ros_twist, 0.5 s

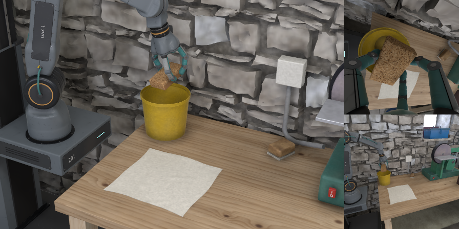R 423 210 223, 18 22 -96, 96 -25 13, 54, tips 0 -57 146, 19 15 146, -19 15 146. Camera 1180 -1267 969, -40 78 -48, 89 46 0

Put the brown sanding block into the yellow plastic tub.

twist: {linear: {x: -0.007, y: 0.004, z: -0.052}, angular: {x: 0.00, y: 0.01, z: 0.00}}
gripper: {position: 0.039}
thumb: {thumb_x: 0.000, thumb_y: 0.000, thumb_z: 0.000}
index: {index_x: 0.000, index_y: 0.000, index_z: 0.000}
middle: {middle_x: 0.000, middle_y: 0.000, middle_z: 0.000}
